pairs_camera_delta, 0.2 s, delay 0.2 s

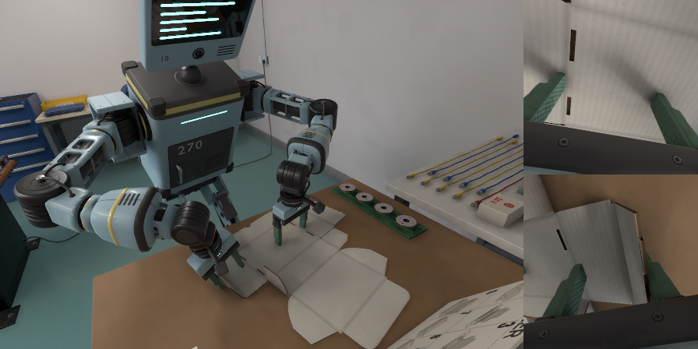R -80 251 704, 32 72 61, -67 63 -39, 60. L 90 178 854, 3 85 52, -74 37 -56, 99. Base. Camera 575, -9 -88 -46

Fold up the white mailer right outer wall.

R: position x=+18 y=-9 z=+13 rotation rx=-0.1 ry=-0.5 rz=+0.4 grip=-1 | L: position x=+2 y=+14 z=+9 rotation rx=+0.9 ry=-0.2 rz=+0.0 grip=+1 | base forward=+0 left=+0 turn_left=+0.0
